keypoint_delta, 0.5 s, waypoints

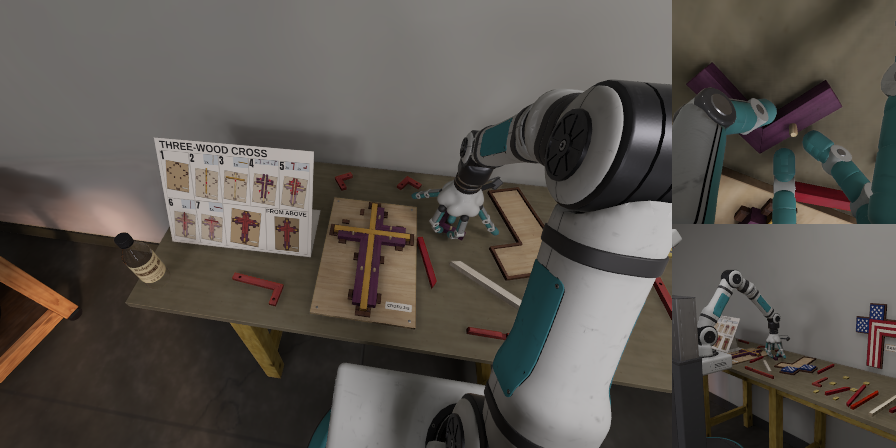R 294 679 513, 0 100 0, -53 0 -85, 31, tips 0 -23 147, 108 -35 134, 14 19 147, -14 20 147, -113 -36 129. Base. Camera 705, 0 80 61, 100 0 0

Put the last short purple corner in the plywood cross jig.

R501500500491500487507500513t500508500i505498495m495492500r504493500l500500500 B500500500
